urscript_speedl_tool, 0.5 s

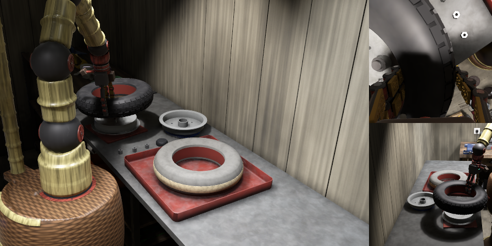R -314 671 1598, 7 99 10, -5 10 -99, 75. Base. Camera 849, 1 42 91, 100 -3 0

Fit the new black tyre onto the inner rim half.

speedl(in_tool([-0.017, -0.006, 0.063, 0.00, -0.01, 0.00]), a=5)
rq_move(129)
set_base([0.000, 0.000, 0.000])
